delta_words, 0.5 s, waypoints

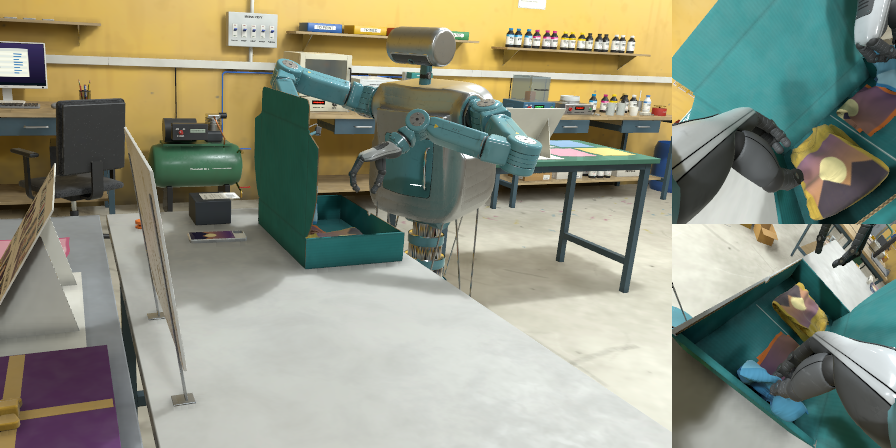R -84 453 2015, -11 96 27, 36 29 -89, 0, tips 14 37 126, 21 53 126, 3 50 126. L 99 389 1779, -17 98 -6, 92 18 34, 38, tips 15 -20 124, 21 -73 125, 4 -73 125. Base. Camera 568, 1 27 96, 100 -5 0

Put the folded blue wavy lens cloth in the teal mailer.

R right 27 down 52 near 71 tipaway 8 tipleft 4 open 1t502519494i499490496m501493497 L right 1 down 1 open 1t500500500i500501500m500500500 B500500500
